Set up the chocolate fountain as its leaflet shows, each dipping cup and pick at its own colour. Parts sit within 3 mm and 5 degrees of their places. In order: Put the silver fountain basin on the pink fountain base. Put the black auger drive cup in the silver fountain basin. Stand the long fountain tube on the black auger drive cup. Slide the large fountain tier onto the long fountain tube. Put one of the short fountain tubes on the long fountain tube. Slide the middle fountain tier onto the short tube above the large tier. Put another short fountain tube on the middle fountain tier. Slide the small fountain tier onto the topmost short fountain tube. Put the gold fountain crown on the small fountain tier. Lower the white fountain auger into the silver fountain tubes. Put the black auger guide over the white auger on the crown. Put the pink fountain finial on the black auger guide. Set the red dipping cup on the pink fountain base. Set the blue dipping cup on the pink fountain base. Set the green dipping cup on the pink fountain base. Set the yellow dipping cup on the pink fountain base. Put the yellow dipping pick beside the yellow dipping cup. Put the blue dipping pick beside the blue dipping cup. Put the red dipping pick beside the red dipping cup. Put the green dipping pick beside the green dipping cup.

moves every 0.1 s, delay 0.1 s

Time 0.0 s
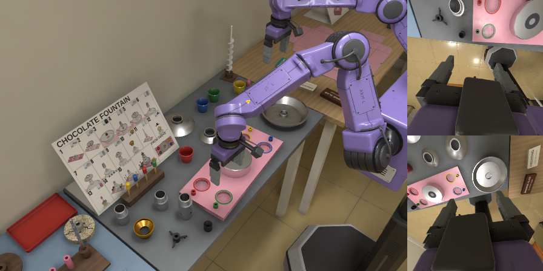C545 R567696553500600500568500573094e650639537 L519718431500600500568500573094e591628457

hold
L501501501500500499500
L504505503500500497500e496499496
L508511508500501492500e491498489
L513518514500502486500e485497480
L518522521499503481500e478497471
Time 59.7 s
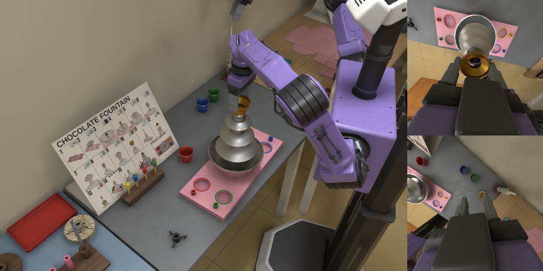C545 R530681600466594494483500599036e627655590 L530698486500600500558500582064e554628407

R501533562500500504500
R501534561500500504500
R500536558500500504500
R500536553500500504500
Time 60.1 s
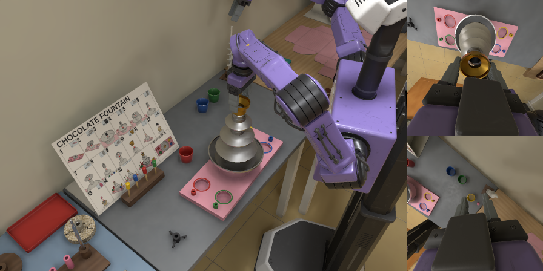C545 R530692620462592493483500598036e627662593 L530698486500600500558500582064e554628407

R500532540500501504500e492517506
R500526527
R500516513
hold
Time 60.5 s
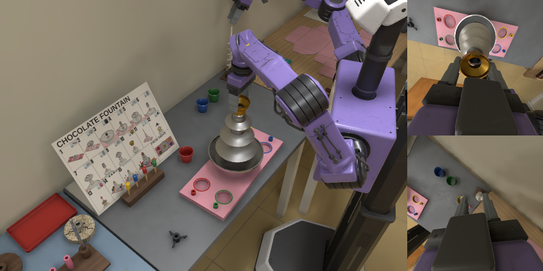C545 R530703633459591493483500599036e624667595 L530698486500600500558500582064e554628407

hold
hold
hold
hold
R499507501 L500504500
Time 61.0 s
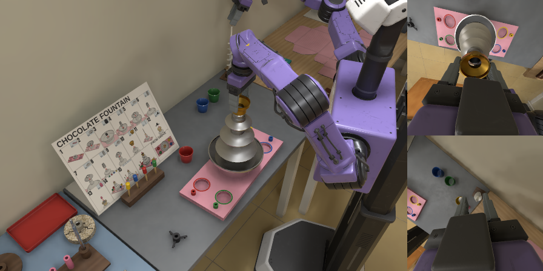C545 R531704634459591493483500599036e624668595 L530698486500600500558500582064e554628407

R499515501 L501509499
R500524501 L501514499
R500526501 L500515499
R500525500 L500510500
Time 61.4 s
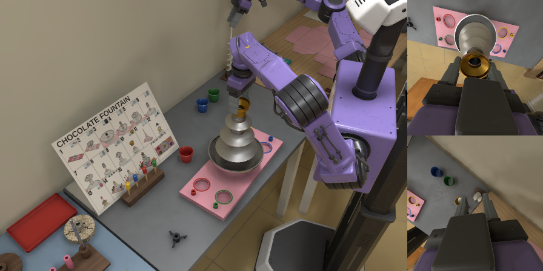C545 R530707634458591493483500599036e624669596 L530700486500600500558500582064e554628407

R500520500 L500505500
R500512500
R501506499
hold
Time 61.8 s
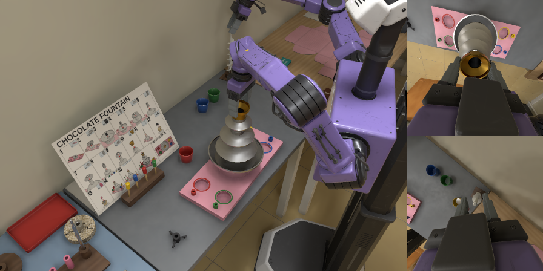C545 R530715635459591493483500599036e625671596 L530703486500600500558500582064e553629407

hold
hold
R500499500500500501464
hold
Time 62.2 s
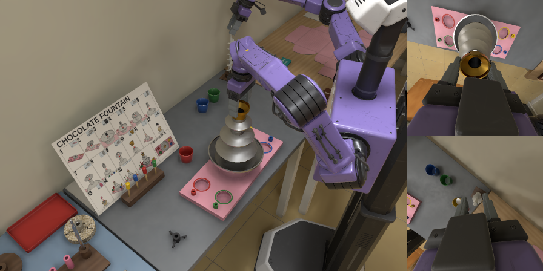C545 R530715634459591493483500599036e626672597 L530703486500600500558500582064e553629407

hold
R500500500
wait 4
L500500499
hold
hold
hold
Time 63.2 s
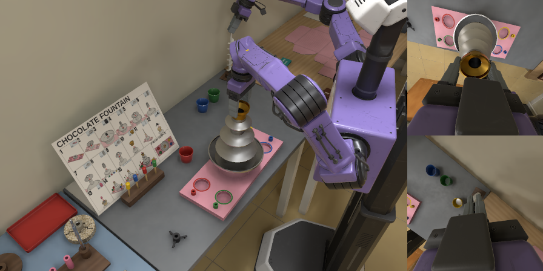C545 R530715634458590493483500599007e626672597 L530703486500600500558500582064e553629407

R500489500 L500500500500500500524
R500478500
R500465497
R500459493 L500498499
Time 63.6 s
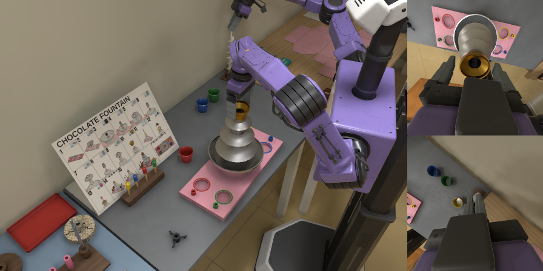C545 R530711635458590493483500599007e626671596 L530703486500600500558500582088e553629407

R499453481 L500488499
R499450468 L500475499
R499449455e508485496 L499458498500501500500e509495495
R500451448e509486496 L497446494500502500460e510494493
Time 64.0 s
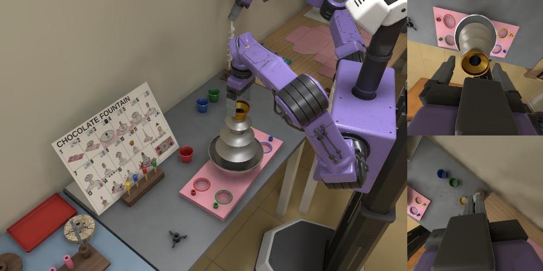C545 R530696628458590493483499599007e626666595 L530699486500600500558500582088e554628407

R500454444 L491440485500503500460e510495488
R500457441 L484444475500503500460e509497483
R499460439 L475460462500503500490e503502475
R499461438 L468480452500503500500e497507468
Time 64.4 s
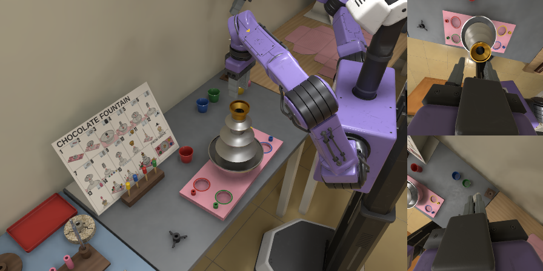C545 R530681610457590494484499599007e629661593 L527680481500600500560500580045e558626403

R499461437499499499500 L464503447499504500500e491513463
R499461437 L464521447499504500500e487518461
R499461438 L465535450499504500500e485523462
R499462439 L468542454499503500500e485526463
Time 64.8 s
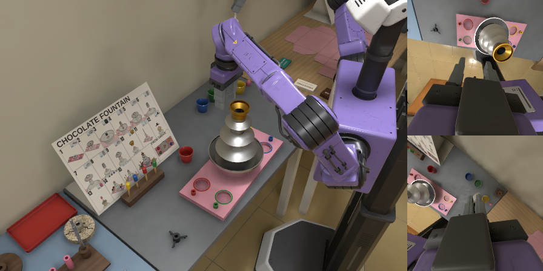C545 R530668589458590493483500599007e629654590 L516680464500600500563500577045e556630391

R500462439e492475482 L471547457500503500500
R500462438e489477482 L473550459500503500500
R500461438e488476480 L474553461500504500500
R499462438e487474476 L475554462
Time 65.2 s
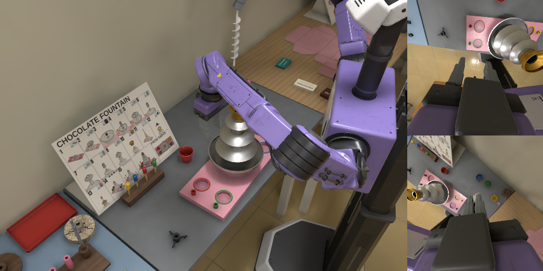C545 R530655569458591493483500599007e627645584 L506696449500600500566500575045e551639379

R499463439e484476475 L475554463499503500500
R499464438e483477473 L475554463500503500500
R499466437e484477470 L475554463500504500500
R499469435e486475465 L475554463500504501500
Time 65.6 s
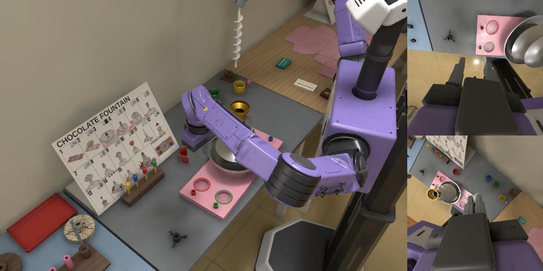C545 R530643549458591493483500599007e622637576 L497714437501600500569499572045e547650370

R499472433e487476462 L476555463
R500475432500500501500e484481464 L476555464500503501500
R500480430e482485465 L476556465500503501500
R500486430e482487464 L477557466500504500500
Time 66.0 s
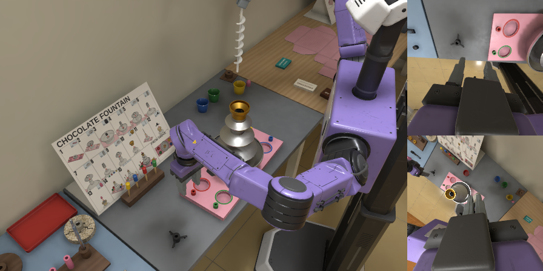C545 R530633526458590493483500599007e617629563 L489732424500600500572499570045e545661364

R499492430e485487462 L478558468
R499497429e487488460 L480560470500503501500
R499503430e488490461 L483560475500503501500
R500508435 L486559479500503501500
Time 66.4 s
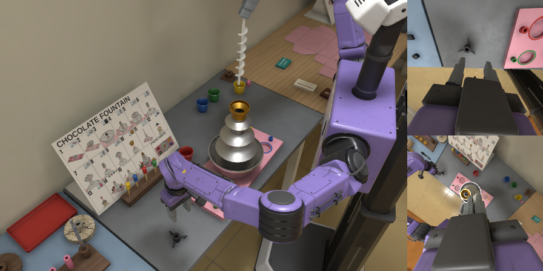C545 R529630503458590493483500599007e611624551 L482752414501600500574499567045e542670362

R500513450 L490549487500503501500
R500516467e493500489 L494537493
R500513484e494502499 L497521499
L499509501
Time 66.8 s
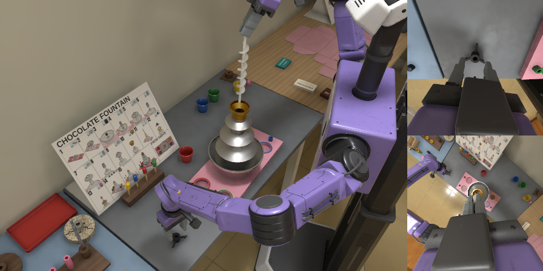C545 R529635486458590493483499599007e608622541 L479768409501600500577499564045e539676363

R501502499
R501500500
hold
hold
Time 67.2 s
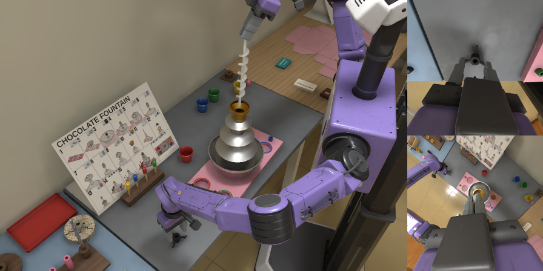C545 R529636485458590493483500599007e607623541 L479770409500600500577500564045e538676364

R500507500 L500507500
R501516501 L500513501
R501529501 L500517500
R500538500 L500516500
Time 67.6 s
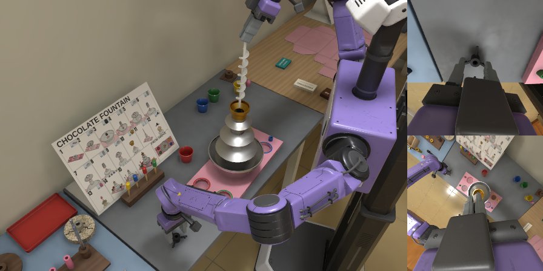C545 R530639485457590493483500599007e608623542 L479772409500600500577500564045e538677364

R500544500e500506520 L500511500
R500546500 L501506500500500500460
R501547500 L500502500500500500460
R501547501 L500500500500500500460
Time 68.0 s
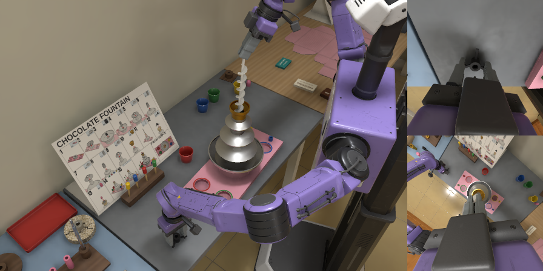C545 R529653485457590493483500599007e608625548 L479776409500600500577500564028e537678366

R501547500e497507514 L500499500500500500490
R501546500e495508513 L500499500500500500490
R501547500 L500499500500500500490
R501547501
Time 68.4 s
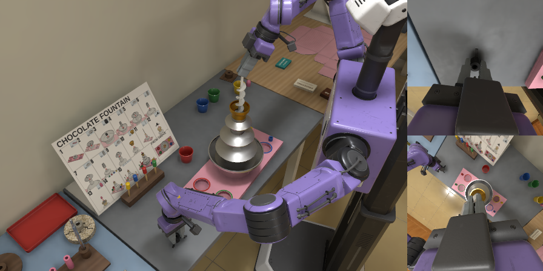C545 R529669485457590493483500599007e607627552 L479776409500600500577500564022e537678366

R501547501
R501545500
R501540500e491506505
R500533500
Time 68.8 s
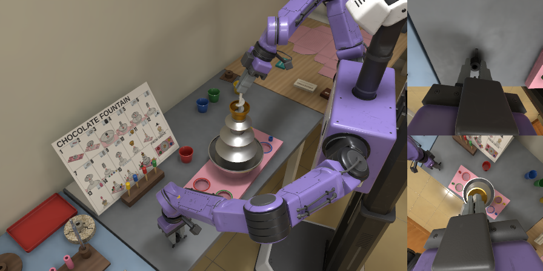C545 R530685485457590493483500599007e605628554 L479776409500600500577500564022e537678366

R500527500
R500523500
R501520500
R501517500
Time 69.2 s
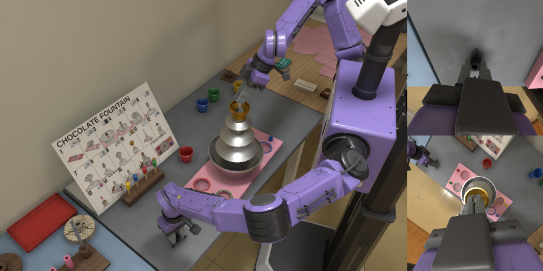C545 R529694485457590493483500599007e603630555 L479776409500600500577500564022e537678366

R501511501
hold
hold
R500501500
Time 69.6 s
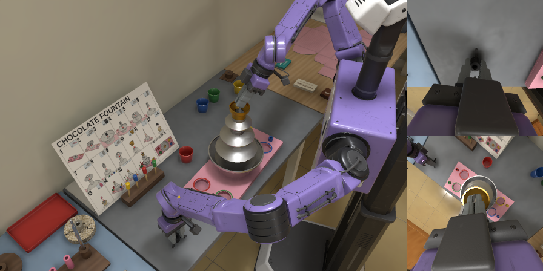C545 R530697485457590493483500599007e602630555 L479776409500600500577500564022e537678366

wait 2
R500501500500500500521 L502488503500499500500
L504475506500498500500
R500500500 L510458514500495500500e510486492
R501497500 L516449522500492500500e511482493
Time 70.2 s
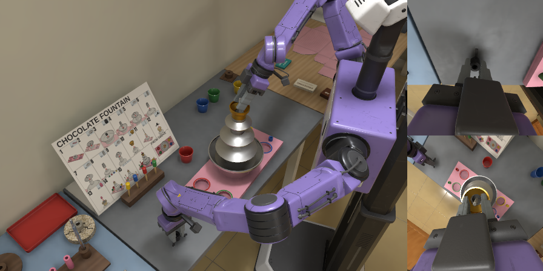C545 R529698485457590493483500599028e602630555 L479773410500600500576500565022e537677365

R501487500 L521443530500490500500e510479496
R501475501 L523441533500490499500
R501463503500499499500 L524440534499490499500
R502456508e510498506 L524441535499490499500
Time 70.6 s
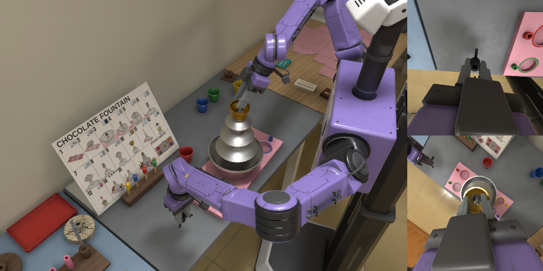C545 R530694485457590493483500599028e603630555 L485755418499600500569500572022e541670363

R504457524500498497500e513503517 L525441535500490499500
R508464542501498496516e518508528 L525441536500490499500
R510477559501497495500e522514537 L525441536500489499500
R513489567502497495500e524518541 L525441536500489499500
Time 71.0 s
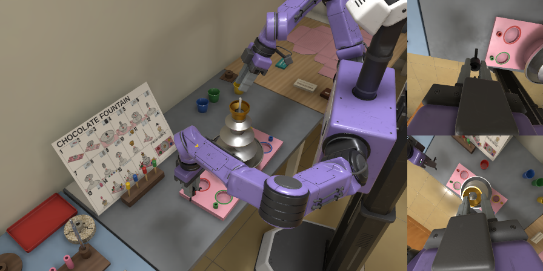C545 R531681491460591492481500598030e607630560 L493735429499600500561500580022e544660366

R513502570502497495500e525523542 L525441536500489499500
R513511569502497495500e524526540 L525441536500490499500
R513520566502497494500e523529538 L525441536500490500500
R512526564502497494500e522532535 L525441537500490500500
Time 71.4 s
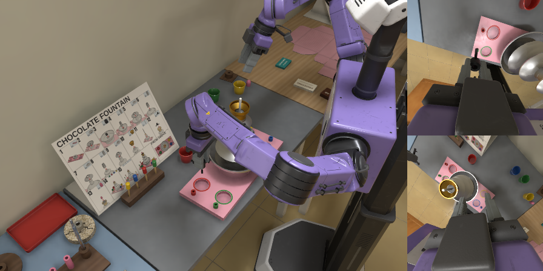C545 R535679514465593492478500597044e616637574 L501716441500600500550500587022e547648372

R512533563502497494500e521534533 L526443538500489500500
R512538561502497494500e520536530 L527445539500489499500
R512541558502498495500e520536527 L529448542500490499500
R512544556503498495500e519537524 L531453544500490499500
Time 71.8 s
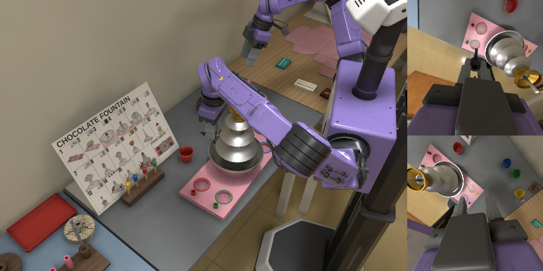C545 R538688534471595492474500597044e623648585 L509697454499600500539500592022e552637382

R511546554503497495500 L534461549500490500500e512479538
R511547553503497494500 L536471552500489500500e507485538
R510548553502497494500 L537486554500490500500e505488539
R510548552502497494500 L535499552501490499500e506490539
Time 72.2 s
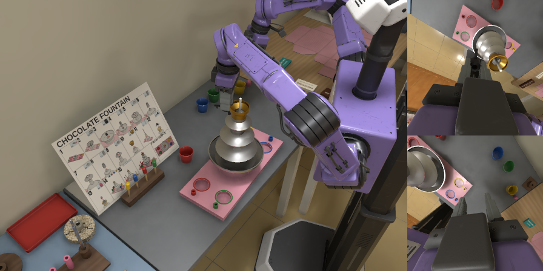C545 R542703553477597494471499596044e629661593 L520683469499600499528501596022e557629394

R510548552502497495500 L528511541501492500500e505493531
R510547552502497495500 L519516527501494500500
R510547552502497495500 L509514513
R510547551502497495500 L503508504
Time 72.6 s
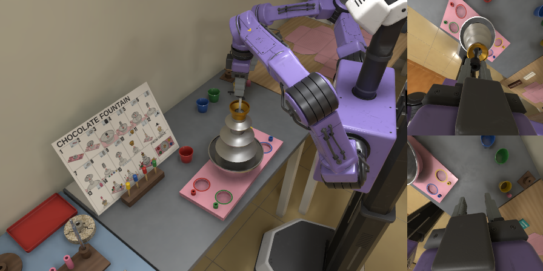C545 R545719571483598495467499594044e635672597 L530684484500600499518501598022e558626405

R510547551503497495500
R510547551503498495500
R511547552502498495500
R510547552502497496500
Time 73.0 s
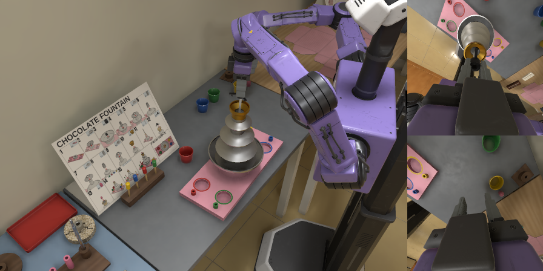C545 R548735588489599496464499593044e638679598 L531686485500600500517500599022e558626406

R510548551502497496500
R509548550503497496500
R509548547502498495500
R508547543502498496500
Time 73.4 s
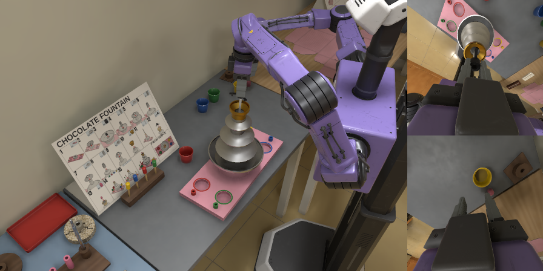C545 R552751605495600498461500592044e637682599 L531686486500600500517500599022e558626406

R506541533502498497500
R503532522502498498500
R501519511
hold
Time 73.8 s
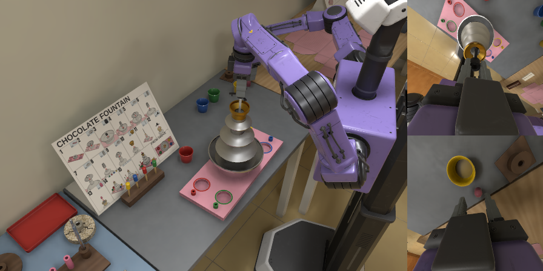C545 R554765617500600499459501591044e631682599 L531686486500600500517500599022e558626406

hold
hold
hold
hold
R499499500
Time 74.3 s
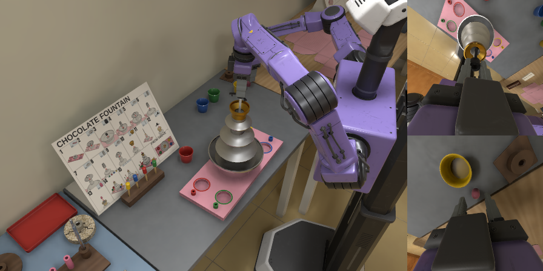C545 R554768618500600500458500591044e630682599 L531686485500600500517500599022e558626406

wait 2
R500510500 L500504500
R500522501e494505500 L500509500
R500530501e490507500 L500514500
R500529501e491508500 L500517500
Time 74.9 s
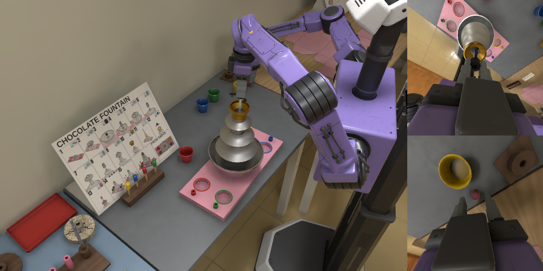C545 R554770618500600500458500591044e629683599 L531687485500600500517500599022e558626406

R500519500 L500519500
R501509500501500500460 L500521500
R500502499500500500460 L500520499
R500500499500500500473 L500519500
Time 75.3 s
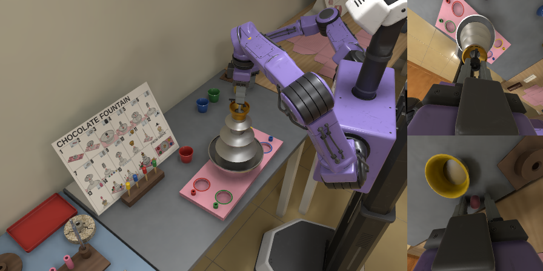C545 R554778618500600500458500591027e626685599 L531693486500600500517500599022e557627407

L500513500
L500507500
hold
hold
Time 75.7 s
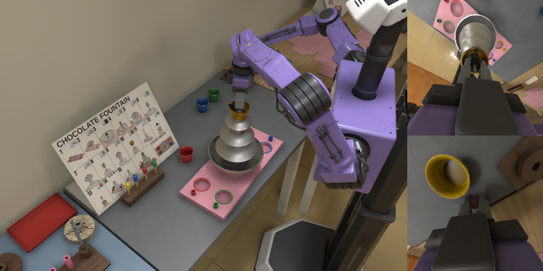C545 R554778618500600500458500591020e626685599 L530698486500600500517500599022e556628407

hold
hold
R500487500 L500500500500500500522
R500473500
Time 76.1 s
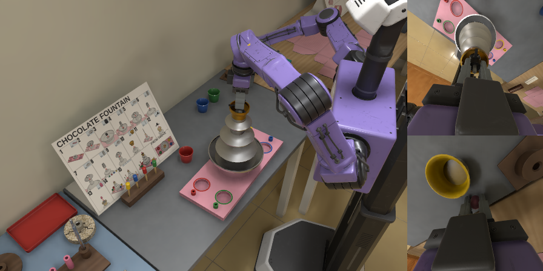C545 R554778618500600500458500591020e626685599 L531698486500600500517500599022e556628407

R500453499500501500500
R500441496500502500500 L500498499
R498433491500503500500 L500487499
R497431484500503499500 L499473499e505497498
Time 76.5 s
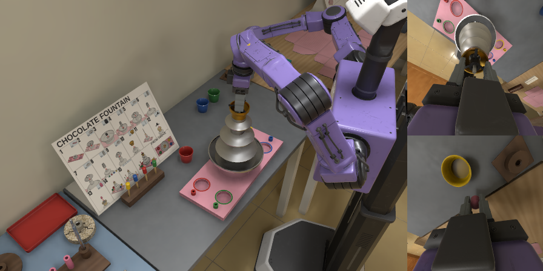C545 R554763618499600500459500591020e631683599 L531698486500600500517500599044e556628407

R496432476500503499500 L495455497e508495497
R495435469500503499500 L489443494e508495497
R493441460500503499500e501487498 L477441487e505497497
R491446453499503499500 L464448480e499501497
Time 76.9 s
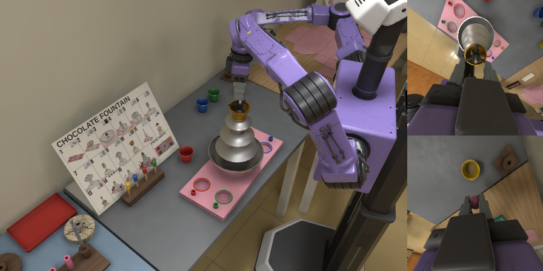C545 R553740610499600500463499593020e636679598 L528683485500600500517500599044e558626406

R490454446499503499500 L451465472e491506495
R488459440499503499500 L442482467e484510493
R488465436500503499500 L440501462e479514487
R487469434500503499500 L444515458e478516482
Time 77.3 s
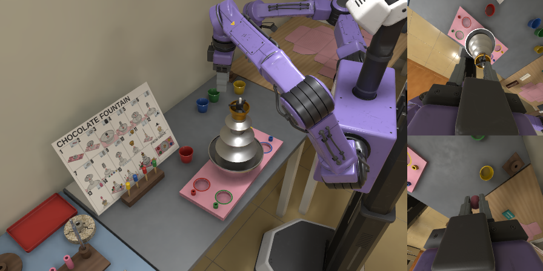C545 R549725592499600500466500594020e634673597 L513672476500600500517500598044e556627404

R488472433499503500500 L452530455e480518474
R488473432499504500500 L461541455e482520469
R488474431 L470549455e485522465
R488474431499503500500 L477554456e487523463
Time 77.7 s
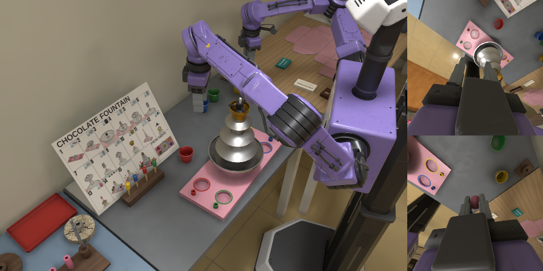C545 R545715570500600501470499595020e627663594 L497681461500600500517500599044e549633397

R488474431499503500500 L483557457e490524462
R487474432499504500500 L488559459e492525463
R487474432 L491560460e493527464
R487474432499503500500 L493561461e494529466
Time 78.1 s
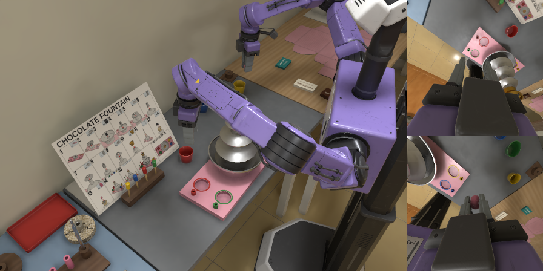C545 R541707548500600501473499596020e618652587 L491700447500600500517500599044e545641384

R488474432499503500500 L493562462e495530468
R488474431499503500500 L494562462e496530471
R488474431499503500500 L494562464e497530474
R487474431499503500500 L495559468e497529478
